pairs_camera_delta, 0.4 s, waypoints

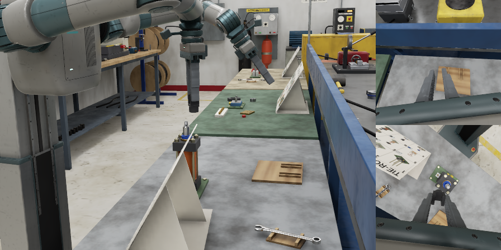R 17 -90 1408, 3 97 23, -25 -21 95, 34. L 299 -166 1651, 60 78 18, -1 23 -97, 20. Base. Camera 561, -3 -97 -23

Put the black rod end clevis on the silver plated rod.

R: position x=-27 y=+19 z=+33 rotation rx=-0.2 ry=-4.9 rz=-1.1 grip=-34 | L: position x=+0 y=+0 z=-1 rotation rx=+0.1 ry=+0.0 rz=+0.0 | base forward=+0 left=+0 turn_left=+0.0
